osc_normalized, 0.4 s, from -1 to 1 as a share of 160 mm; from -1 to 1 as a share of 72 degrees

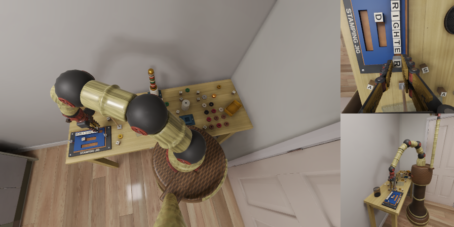R 642 192 108, -1 -1 -100, 75 -66 0, 21. Camera 22 147 1067, 26 -34 -90, -79 -62 1

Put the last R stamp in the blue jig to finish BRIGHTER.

[-0.002, -0.002, -0.053, 0.000, 0.000, 0.000, 0.79]
